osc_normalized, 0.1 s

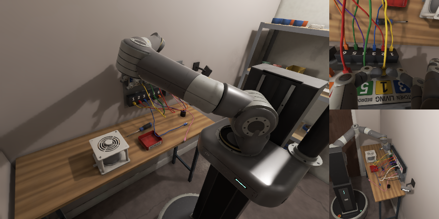R 61 -672 1134, 11 -33 -94, 99 6 10, 7, tips 0 -16 157, 30 120 162, 0 14 162, -30 126 155. Base. Camera 516 160 1562, -52 -66 -55, -81 58 7

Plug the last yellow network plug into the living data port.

[-0.004, -0.019, -0.009, 0.002, 0.002, 0.025, 1.00, 0.000, 0.000, 0.000, 0.000, 0.000, 0.000, 0.000, 0.000, 0.000, 0.000, 0.000, 0.000, 0.000, 0.000, 0.000]
